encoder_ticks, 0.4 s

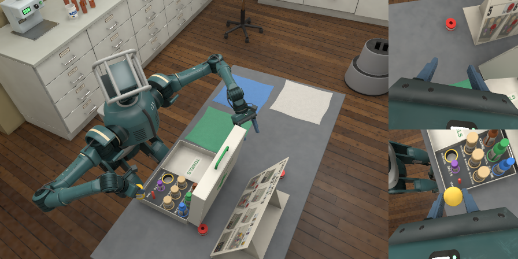R joints 102 93 -78 127 -52 90 -48, 293 -282 156, 1 49 -87, 100 -2 0, 42. L joints 108 59 -97 104 -93 63 24, 555 245 142, 53 -22 -82, -39 -92 0, 70. Torso joints 254. Base. Camera 991 -715 1343, -42 52 -74, 82 56 -8
3211,3101,1157,3495,1451,3070,1502,42,3271,2723,944,3227,990,2768,2317,70,254,0,0,2048

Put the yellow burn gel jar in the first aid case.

3261,2925,1110,3558,1423,2943,1693,32,3223,2620,927,3045,1011,2675,2222,70,254,0,0,2048
